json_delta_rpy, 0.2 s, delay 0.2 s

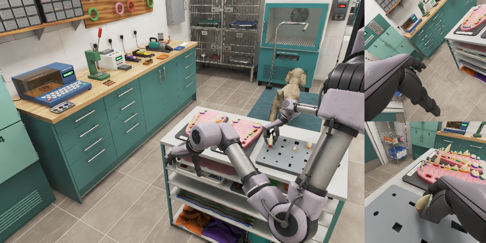R 444 -270 55, -26 39 -88, 92 39 -10, 8, tips 14 28 124, 22 60 125, 5 43 72, -11 40 64, -27 38 58. L 445 380 298, 0 0 -100, -100 0 0, 96, tips 15 12 123, 26 -105 124, 5 -106 125, -16 -106 122, -40 -102 103. Base. Camera -77 859 922, 64 -57 -52, -69 -72 -5

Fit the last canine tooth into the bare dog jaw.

{"right": {"position": {"x": 37.6, "y": 21.8, "z": 6.7}, "rotation": {"roll": 0.0, "pitch": 0.0, "yaw": -6.2}, "grip": 0.00, "thumb": {"thumb_x": 0.9, "thumb_y": 1.1, "thumb_z": 0.6}, "middle": {"middle_x": 0.0, "middle_y": 0.0, "middle_z": -1.0}, "ring": {"ring_x": 0.0, "ring_y": 0.0, "ring_z": -1.0}, "little": {"little_x": 0.0, "little_y": 0.0, "little_z": -1.0}}}
